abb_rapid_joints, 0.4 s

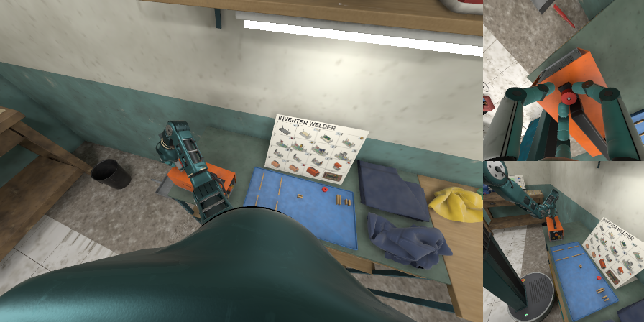R joints -40 37 77 36 -94 124, 432 382 147, 0 0 -100, 26 -96 0, 34, tips 0 -25 153, 22 13 152, -22 13 153. Torso joints 743. Base. Camera 99 14 804, 53 10 -84, 19 -98 0
MoveAbsJ [-40.2,36.7,77.1,35.9,-93.5,123.7], vmax, fine, tool0;
g_MoveTo 34.2;
Set_thumb [0.0,-25.3,152.5];
Set_index [22.0,12.7,152.1];
Set_middle [-22.1,12.8,152.6];
Set_torso [743.1];
Set_base [0.0,0.0,0.0];

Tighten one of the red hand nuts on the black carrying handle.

MoveAbsJ [-40.4,32.8,84.4,28.5,-87.8,138.7], vmax, fine, tool0;
g_MoveTo 34.3;
Set_thumb [0.0,-25.1,152.1];
Set_index [21.6,12.5,152.5];
Set_middle [-21.7,12.6,152.2];
